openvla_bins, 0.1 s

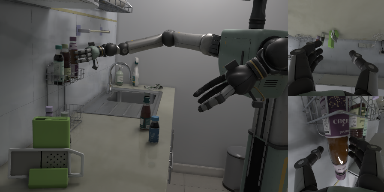R -370 -209 1444, -75 25 -61, 65 19 -73, 68, tips 0 -44 145, 23 43 146, 0 43 147, -23 42 147. L 165 19 761, -79 55 27, -18 21 -96, 72, tips 0 46 145, 23 -45 147, 0 -44 147, -23 -44 147. Base. Camera 502, 6 -97 -22

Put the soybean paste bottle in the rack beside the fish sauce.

128 127 128 128 122 127 140 128 128 128 128 128 128 128 128 128 128 128 128 128 128 128 128 128 128 147 128 128 128 128 128 128 128 128 128 128 128 128 128 128 128
